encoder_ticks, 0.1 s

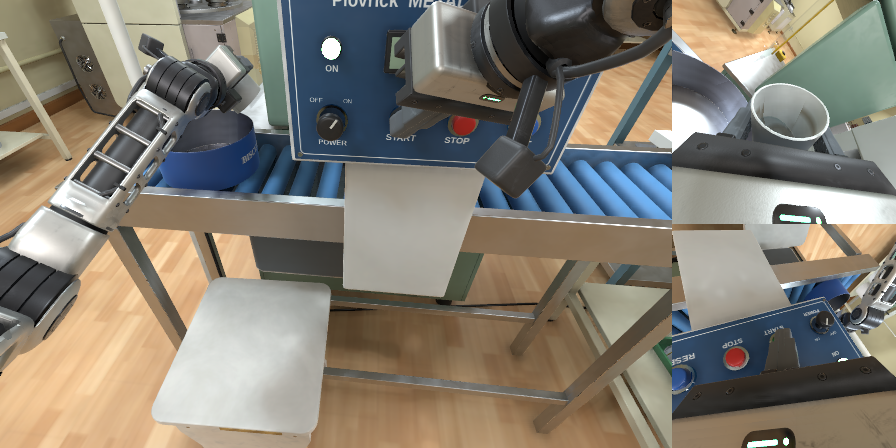R joints 140 35 -116 122 -92 43 -101, 440 -24 1043, 60 43 -68, -36 90 25, 0. L joints 56 26 -30 77 10 -49 -108, 732 268 989, 97 6 -23, 20 -75 63, 68. Torso joints 297. Camera 123 9 1179, 76 8 -65, 11 -99 0
3642,2450,731,3438,997,2539,895,0,2688,2345,1704,2927,2164,1494,817,68,297

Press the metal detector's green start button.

3655,2455,737,3466,981,2550,932,0,2660,2299,1767,2932,2174,1509,928,58,297
